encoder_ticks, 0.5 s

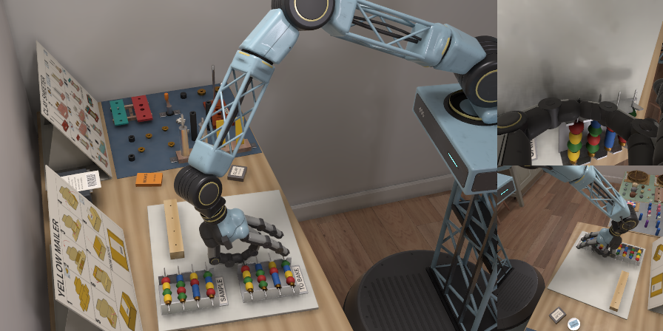R joints 7 63 31 87 -27 60 -150, 683 167 42, -37 -3 -93, -93 -5 37, 0, tips 0 -11 158, 30 102 173, 0 6 160, -30 102 172. Torso joints 584. Camera 841 1237 1228, -12 -76 -63, -99 16 0
2123,2763,2399,3038,1738,2736,341,0,0,-11,158,30,102,173,0,6,160,-30,102,172,584

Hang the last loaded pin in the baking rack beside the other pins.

2134,2769,2406,3038,1742,2730,329,0,0,-12,158,30,103,173,0,7,160,-30,102,172,584
